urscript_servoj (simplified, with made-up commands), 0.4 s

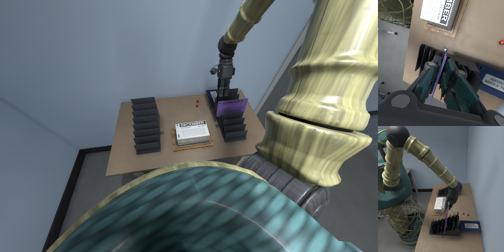R joints 154 26 -19 114 -18 -54 -83, 527 -497 988, -31 13 -94, 88 -33 -33, 13. Torso joints 638. Base. Head -30 54. Camera 113 -38 1476, 51 -29 -81, -50 -87 0
servoj([2.6792, 0.4499, -0.3381, 1.9812, -0.3149, -0.9348, -1.4469])
rq_move(225)
set_torso([0.638])
set_base([0.000, 0.000, 0.0000])
set_head([-0.5252, 0.9420])

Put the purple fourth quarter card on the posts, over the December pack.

servoj([2.7053, 0.4682, -0.3939, 2.0310, -0.3670, -0.7928, -1.4595])
set_head([-0.5242, 0.9415])
